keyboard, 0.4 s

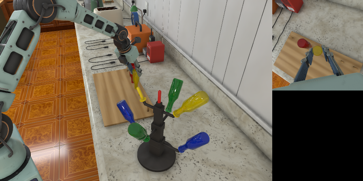R -16 558 959, 25 90 37, 83 0 -56, 37. Base. Camera 680, -1 58 81, 100 2 0

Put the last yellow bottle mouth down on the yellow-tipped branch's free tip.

> d12 r51 x4
